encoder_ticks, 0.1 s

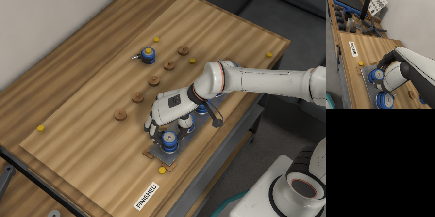R joints -7 -13 134 31 42 -82, 462 152 84, 1 0 -100, 67 74 0, 43, tips 21 33 177, 34 98 178, 9 97 178, -14 61 80, -31 59 72. Torso joints 379. Base. Camera 5 650 1190, 40 -41 -82, -72 -69 -1
1971,1896,3577,2397,2530,1121,43,21,33,177,34,98,178,9,97,178,-14,61,80,-31,59,72,379,0,0,2048

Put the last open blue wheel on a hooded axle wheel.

1971,1898,3578,2399,2527,1120,45,22,33,176,34,99,178,9,98,178,-14,62,79,-30,59,73,378,0,0,2048
